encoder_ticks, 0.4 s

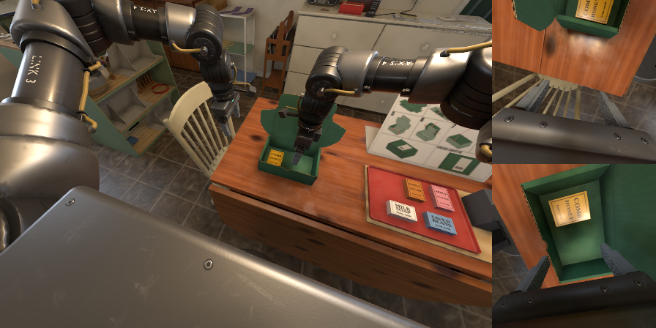R joints 105 -1 -112 82 -70 18 83, 545 -19 860, 1 1 -100, 100 0 1, 93. L joints 114 34 -114 106 -67 11 72, 547 236 910, 13 -9 -99, -99 -1 -13, 87. Torso joints 633. Base. Head 20 55. Camera 119 25 1319, 54 20 -81, 34 -94 0
3245,2042,777,2981,1252,2249,2988,93,3345,2439,749,3257,1282,2169,2865,87,633,0,0,2048,2277,2669

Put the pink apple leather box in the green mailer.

3278,2235,754,3147,1258,2221,2948,93,3344,2438,748,3257,1282,2168,2866,87,634,0,0,2048,2277,2669
